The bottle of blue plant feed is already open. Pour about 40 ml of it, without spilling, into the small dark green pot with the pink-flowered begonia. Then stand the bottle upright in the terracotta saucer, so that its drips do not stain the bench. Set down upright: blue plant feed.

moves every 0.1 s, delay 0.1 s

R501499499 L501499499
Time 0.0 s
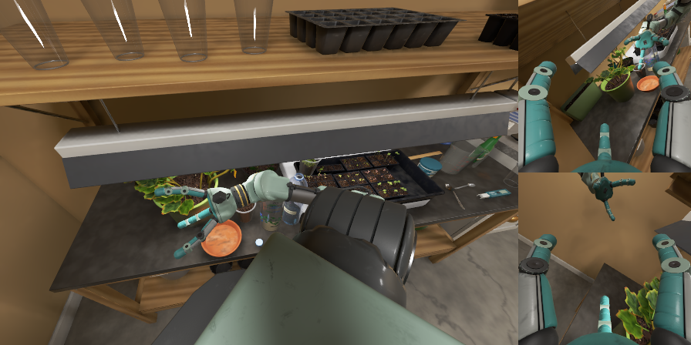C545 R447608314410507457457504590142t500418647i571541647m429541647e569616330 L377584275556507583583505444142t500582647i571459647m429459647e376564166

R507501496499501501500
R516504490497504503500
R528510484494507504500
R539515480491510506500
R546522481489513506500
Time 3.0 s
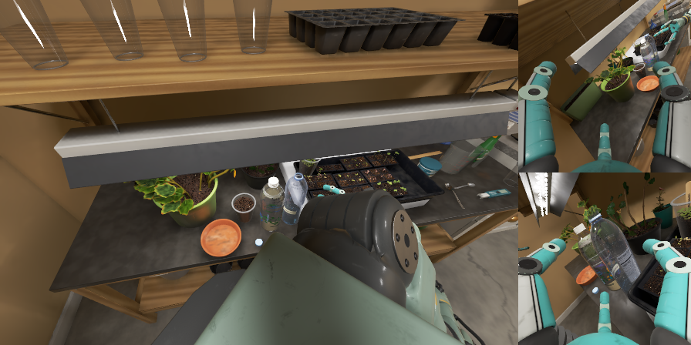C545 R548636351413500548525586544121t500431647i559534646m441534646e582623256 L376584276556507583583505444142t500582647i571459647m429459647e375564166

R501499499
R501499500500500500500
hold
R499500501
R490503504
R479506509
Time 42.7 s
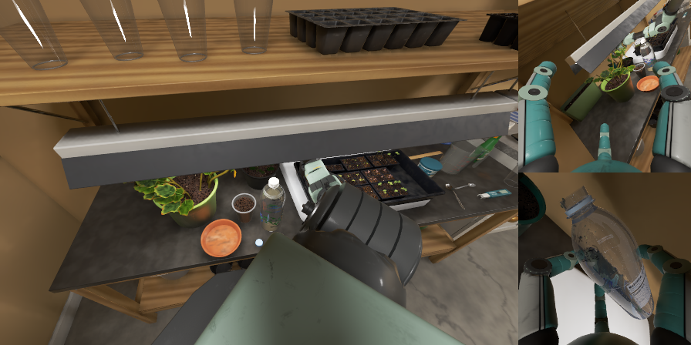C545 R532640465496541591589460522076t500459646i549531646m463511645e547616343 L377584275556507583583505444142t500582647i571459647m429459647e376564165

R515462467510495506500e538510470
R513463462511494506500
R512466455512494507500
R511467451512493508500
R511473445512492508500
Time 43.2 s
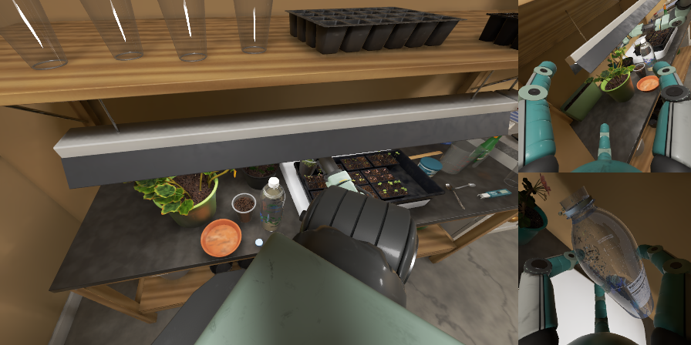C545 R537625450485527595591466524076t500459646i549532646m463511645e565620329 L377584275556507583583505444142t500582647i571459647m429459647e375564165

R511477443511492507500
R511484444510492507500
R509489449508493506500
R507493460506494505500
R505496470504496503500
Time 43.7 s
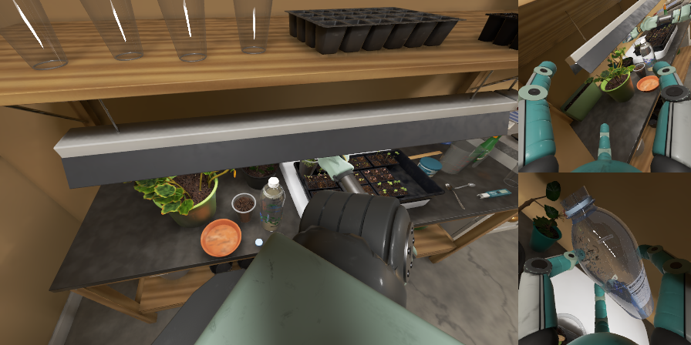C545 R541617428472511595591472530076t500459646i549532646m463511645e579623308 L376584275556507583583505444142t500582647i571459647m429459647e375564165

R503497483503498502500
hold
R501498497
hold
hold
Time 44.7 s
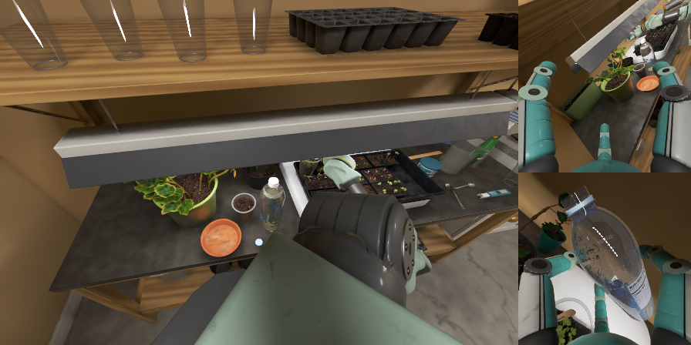C545 R542616422469508595591474532075t500459645i549532646m463511645e582622301 L376584275556507583583505444142t500582647i571459647m429459647e375564166

Rt500508499i479484498m512504499
hold
hold
hold
hold
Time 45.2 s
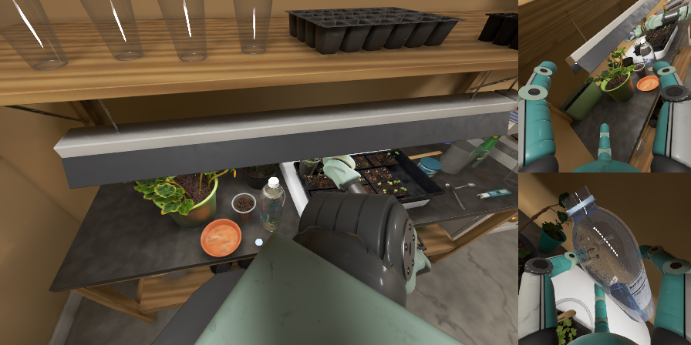C545 R542616422469508595591474532075t500460646i548532646m463511645e582623301 L376584275556507583583505444142t500582647i571459647m429459647e375564166

hold
hold
Re491507500
R501498499e483514499
Re475520499
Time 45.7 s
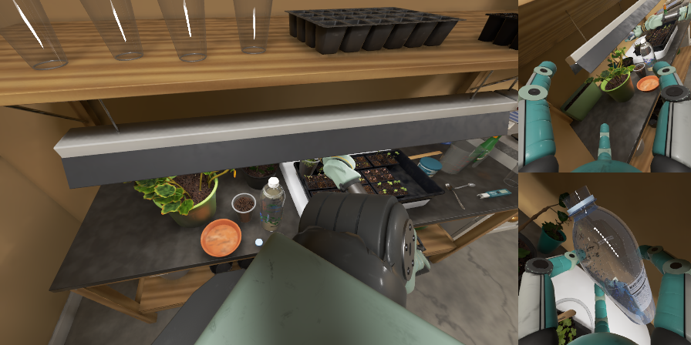C545 R542616422469508595591474532075t500460646i548532646m463511645e582623301 L376584275556507583583505444142t500582647i571459647m429459647e375564166

Re471522499
Re466523500
Re461523502
Re457523504
Re463518505
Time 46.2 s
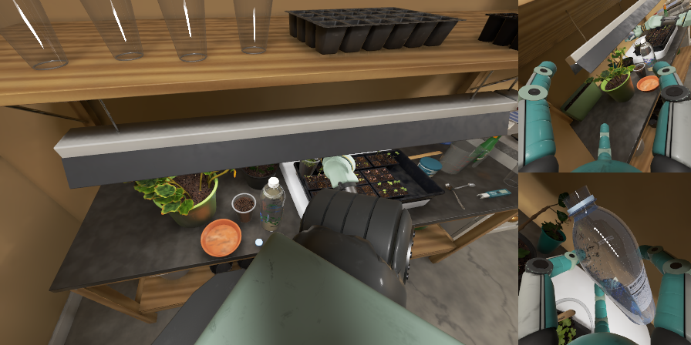C545 R542616422469508595591474532075t500460646i548532646m463511645e570632300 L376584275556507583583505444142t500582647i571459647m429459647e375564166

R500498499
hold
hold
hold
hold
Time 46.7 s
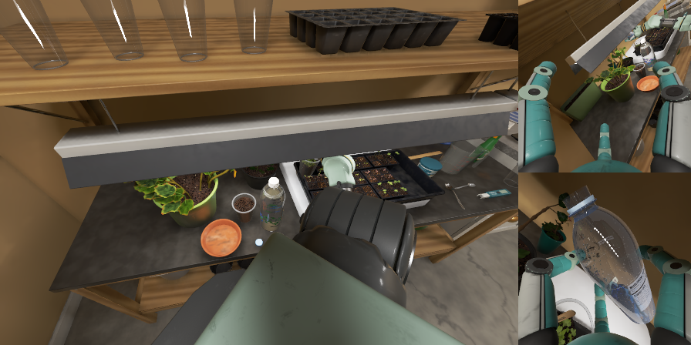C545 R542616422469508595591474532075t500460646i548532646m463511645e561636301 L377584275556507583583505444142t500582647i571459647m429459647e375564165

hold
R502498487502499500500
R504499475503499502500
R507499458504499503500
R509499448505500504500e506505448
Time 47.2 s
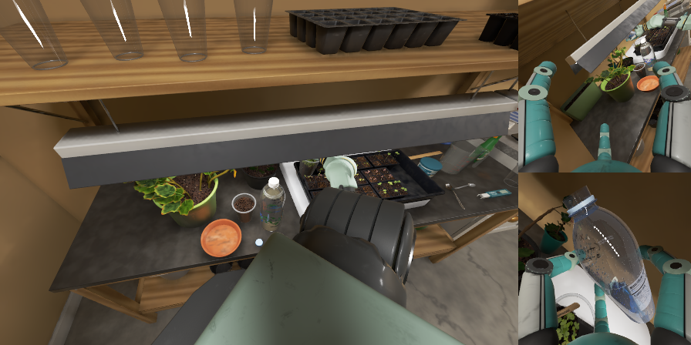C545 R543617418468506595591475532075t500460646i548532646m463511645e562636297 L377584275556507583583505444142t500582647i571459647m429459647e375564165

R510499439506499505500e511500437
R509501434507498506500e518492431
R508502435506496506500e528482431
R508503438505496506500e523480435
R509503443505495505500e503488443
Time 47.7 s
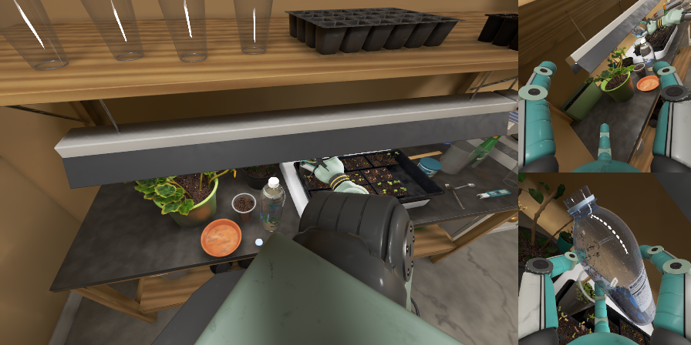C545 R546617393466496594592480533075t500460646i548532646m463511645e569635272 L376584275556507583583505444142t500582647i571459647m429459647e375564166

R507503446505495505500e480498449
R506501453505496505500e469505458
R503499461504496504500e469505468
R502499474503497502500e479504480
R502499486502498501500e489502490
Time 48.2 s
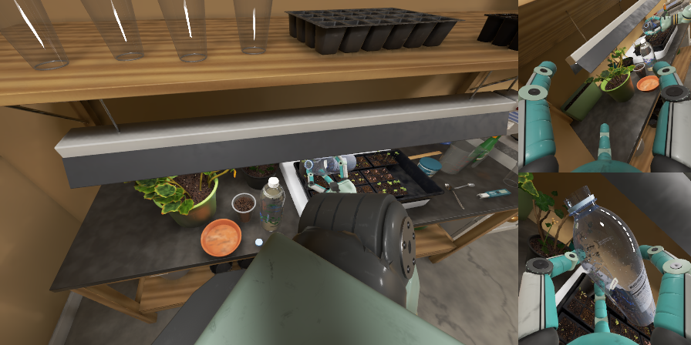C545 R548618372461489591592485537075t500460646i548532646m463511645e564633250 L376584276556507583583505444142t500582647i571459647m429459647e375564166

hold
hold
hold
hold
hold
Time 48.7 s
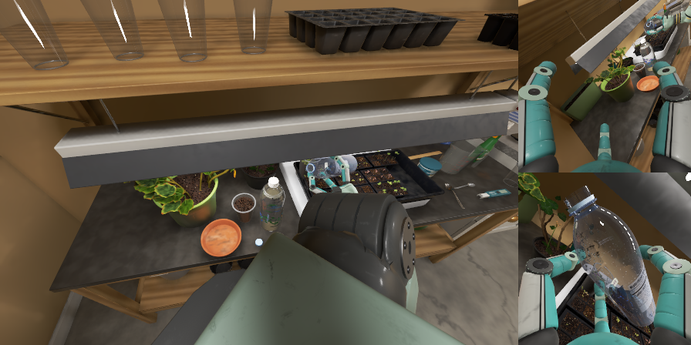C545 R549618370460487591591486538075t500460646i548532646m463511645e561633248 L376584276556507583583505444142t500582647i571459647m429459647e375564166

hold
R501500501
hold
hold
hold
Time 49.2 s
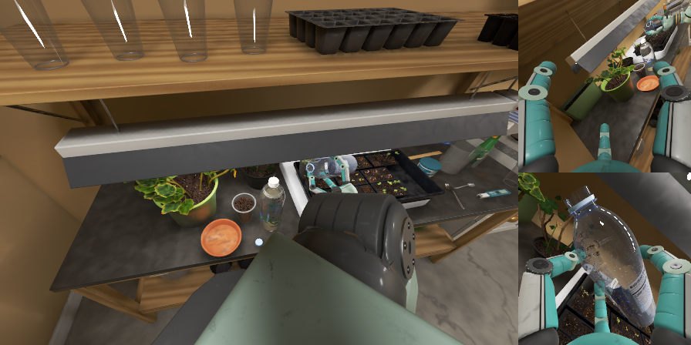C545 R549618370460487591591485538075t500460646i548533646m463511645e561633248 L376584276556507583583505444142t500582647i571459647m429459647e375564166

hold
hold
hold
hold
hold
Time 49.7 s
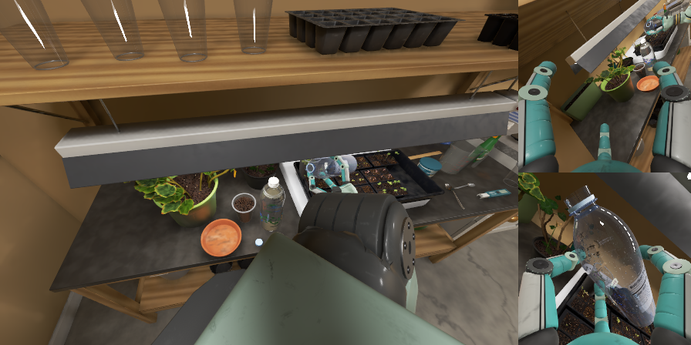C545 R549618370460487591591485538075t500460646i548533646m463511645e561633248 L376584276556507583583505444142t500582647i571459647m429459647e375564166

hold
hold
hold
hold
hold
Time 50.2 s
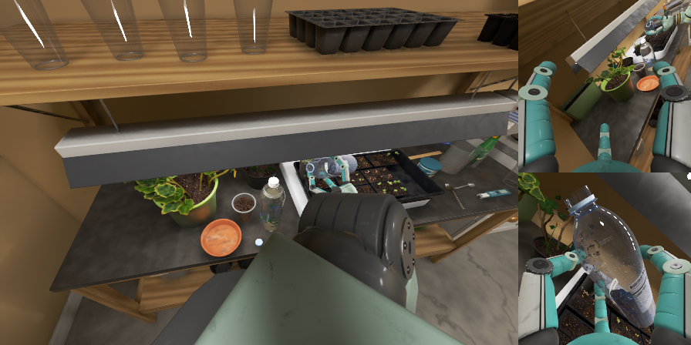C545 R549618370460487591591485538075t500460646i548533646m463511645e561633248 L376584276556507583583505444142t500582647i571459647m429459647e375564166

hold
hold
hold
hold
hold
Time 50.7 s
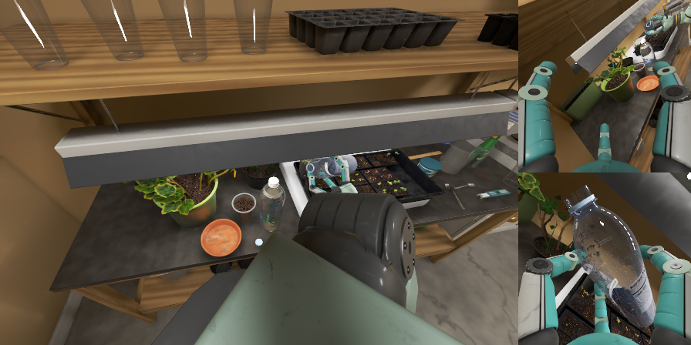C545 R549618370460487591591485538075t500460646i548533646m463511645e561633248 L376584276556507583583505444142t500582647i571459647m429459647e375564166

hold
hold
hold
hold
hold
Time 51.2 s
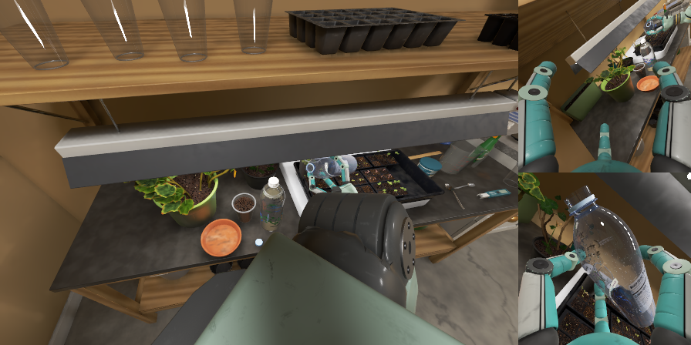C545 R549618370460487591591485538075t500460646i548533646m463511645e561633248 L376584276556507583583505444142t500582647i571459647m429459647e375564166

hold
hold
hold
hold
hold
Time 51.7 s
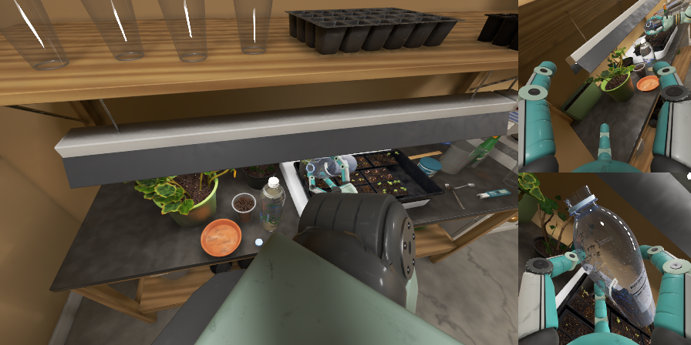C545 R549618370460487591591485538075t500460646i548533646m463511645e561633248 L376584276556507583583505444142t500582647i571459647m429459647e375564166

hold
hold
hold
hold
hold
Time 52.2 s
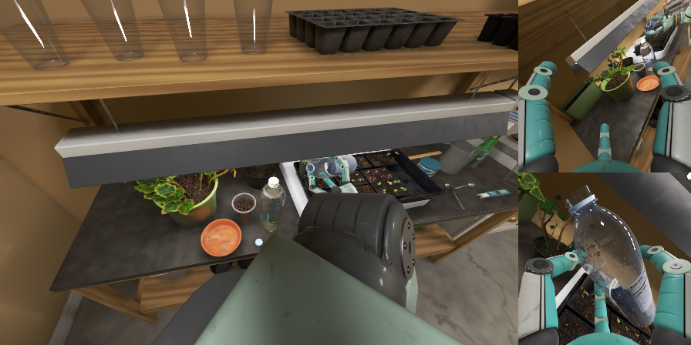C545 R549618370460487591591485538075t500460646i548533646m463511645e561633248 L376584276556507583583505444142t500582647i571459647m429459647e375564166

hold
hold
hold
hold
hold
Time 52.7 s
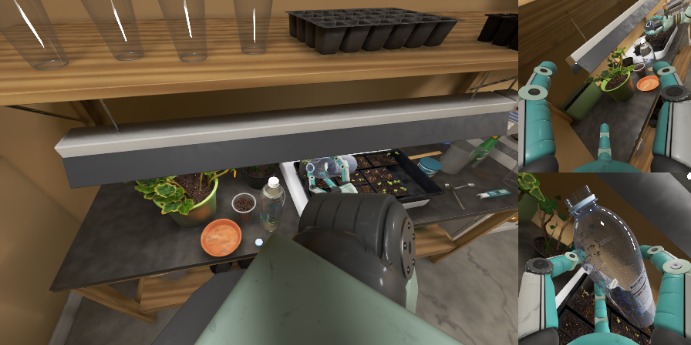C545 R549618370460487591591485538075t500460646i548533646m463511645e561633248 L376584276556507583583505444142t500582647i571459647m429459647e375564166

hold
hold
hold
hold
hold
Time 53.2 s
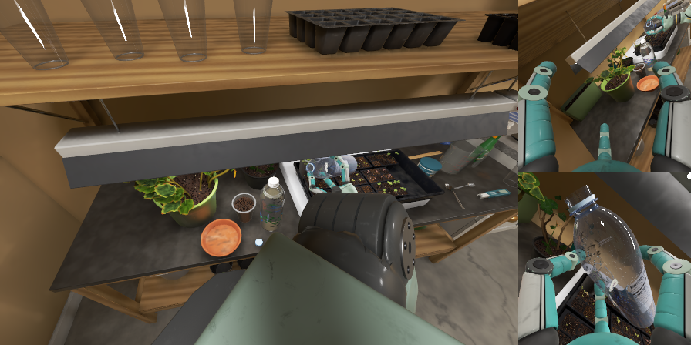C545 R549618370460487591591485538075t500460646i548533646m463511645e561633248 L376584276556507583583505444142t500582647i571459647m429459647e375564166

hold
hold
hold
hold
hold
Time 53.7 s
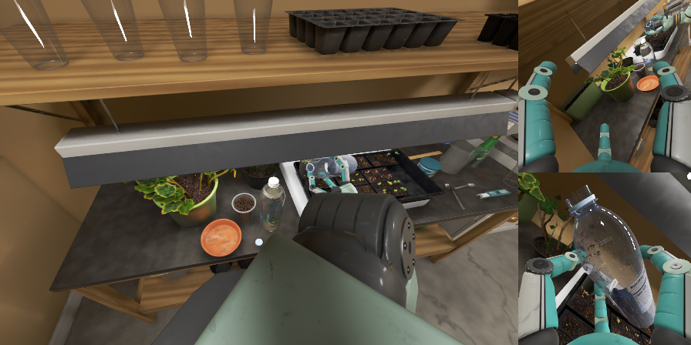C545 R549618370460487591591485538075t500460646i548533646m463511645e561633248 L376584276556507583583505444142t500582647i571459647m429459647e375564166

hold
Rt500508499i479482498
hold
hold
hold
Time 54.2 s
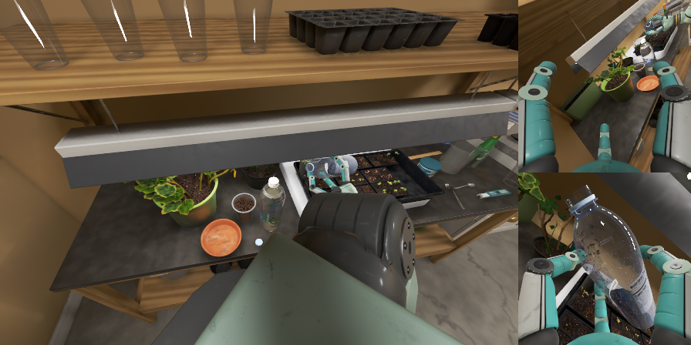C545 R549618370460487591591485538074t500460646i548533646m463511645e561633248 L376584276556507583583505444142t500582647i571459647m429459647e375564166

hold
hold
hold
hold
hold
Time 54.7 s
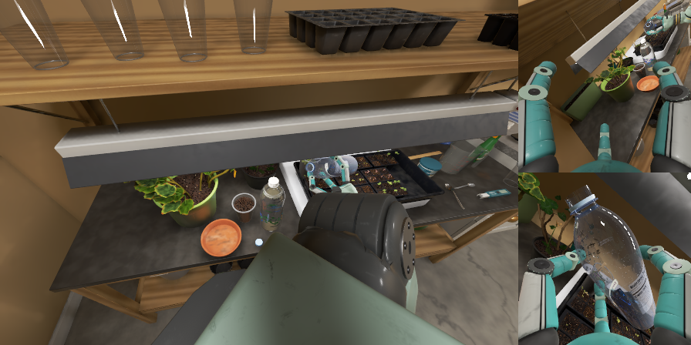C545 R549618370460487591591485538074t500460646i548533646m463511645e561633248 L376584276556507583583505444142t500582647i571459647m429459647e375564166

R501498495499497501500
R500497490497494504500
R498496484495489506500
R497495479493486508500
R495493474492484509500
